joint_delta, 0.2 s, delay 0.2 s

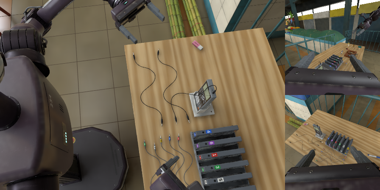R joints 1 101 35 136 -66 13 -58, 446 -229 483, 61 31 -73, 48 -88 3, 110. L joints -10 49 38 121 -63 34 -125, 450 247 472, 48 -87 -7, -87 -48 -9, 110. Torso joints 831. Base. Camera 319 -222 1141, 8 35 -93, 97 -23 0

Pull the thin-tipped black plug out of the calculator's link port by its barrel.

R501499500500499500500500 L503498488506507484506460 B500500500
